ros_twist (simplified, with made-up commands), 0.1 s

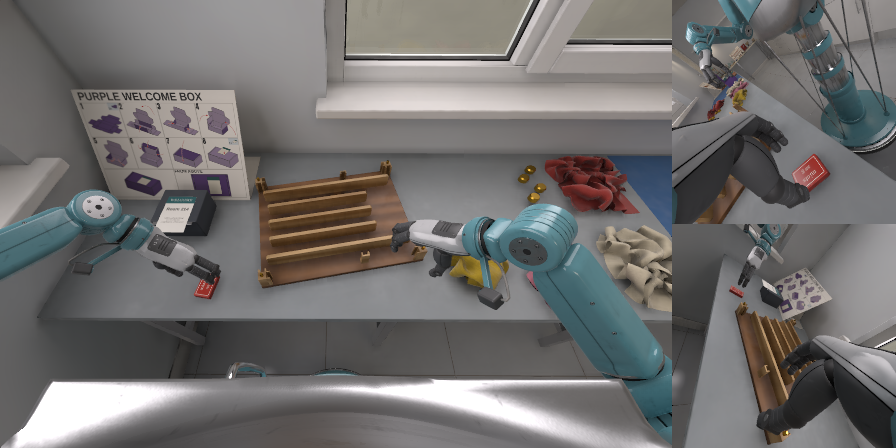R 356 -157 946, 4 6 -100, 64 77 7, 70, tips 15 4 124, 21 89 125, 4 89 125. L 358 320 855, 0 -1 -100, 17 98 0, 64, tips 15 -7 124, 21 -87 126, 4 -86 125. Base. Head 0 56. Camera 115 0 1427, 56 0 -83, 0 -100 0

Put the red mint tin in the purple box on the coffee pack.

right_twist: {linear: {x: 0.000, y: 0.000, z: 0.000}, angular: {x: 0.00, y: 0.00, z: 0.00}}
right_gripper: {position: 0.070}
right_thumb: {thumb_x: 0.000, thumb_y: 0.000, thumb_z: 0.000}
right_index: {index_x: 0.000, index_y: 0.000, index_z: 0.000}
right_middle: {middle_x: 0.000, middle_y: 0.000, middle_z: 0.000}
left_twist: {linear: {x: 0.000, y: 0.004, z: -0.081}, angular: {x: 0.00, y: 0.00, z: 0.00}}
left_gripper: {position: 0.064}
left_thumb: {thumb_x: 0.000, thumb_y: 0.000, thumb_z: 0.000}
left_index: {index_x: 0.000, index_y: 0.000, index_z: 0.000}
left_middle: {middle_x: 0.000, middle_y: 0.000, middle_z: 0.000}
cmd_vel: {linear: {x: 0.000, y: 0.000}, angular: {z: 0.00}}
head: {pan: 0.00, tilt: 0.00}
